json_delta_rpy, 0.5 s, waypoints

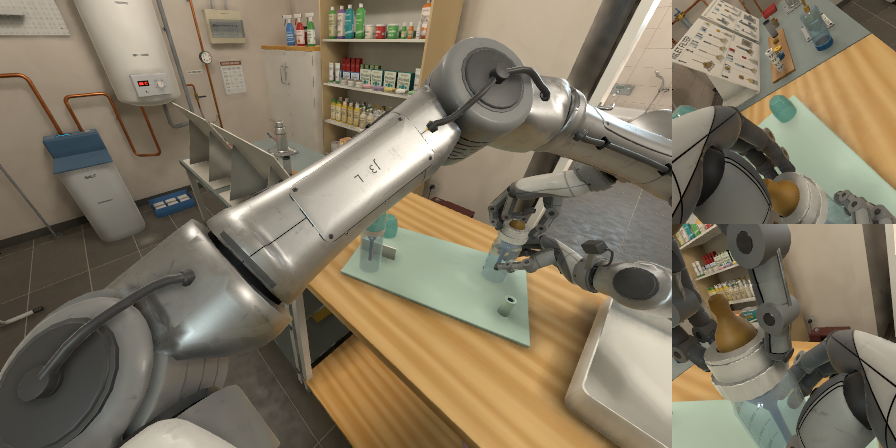R 724 62 79, -13 80 -58, 99 17 2, 48, tips 13 19 134, 25 82 135, 7 83 135, -11 80 131. L 724 64 166, -1 0 -100, 9 -100 0, 45, tips 13 -19 134, 25 -81 136, 6 -80 136, -11 -44 71. Base. Camera 123 57 500, 61 54 -58, 66 -75 0

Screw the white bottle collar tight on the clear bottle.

{"right": {"position": {"x": -0.3, "y": 0.0, "z": -2.0}, "rotation": {"roll": 0.0, "pitch": -0.1, "yaw": 0.0}, "grip": 0.31, "thumb": {"thumb_x": 1.0, "thumb_y": 37.0, "thumb_z": -10.0}, "index": {"index_x": -1.9, "index_y": -19.5, "index_z": -4.7}, "middle": {"middle_x": -0.9, "middle_y": -12.6, "middle_z": -2.9}, "ring": {"ring_x": -0.1, "ring_y": -4.4, "ring_z": -0.9}}, "left": {"position": {"x": 1.2, "y": -0.1, "z": 0.1}, "rotation": {"roll": 0.1, "pitch": -0.3, "yaw": -48.7}, "grip": 0.27, "thumb": {"thumb_x": 2.8, "thumb_y": -27.9, "thumb_z": -7.0}, "index": {"index_x": -0.9, "index_y": 14.4, "index_z": -3.1}, "middle": {"middle_x": -0.1, "middle_y": 12.9, "middle_z": -3.9}, "ring": {"ring_x": 0.0, "ring_y": 0.0, "ring_z": -3.0}}}
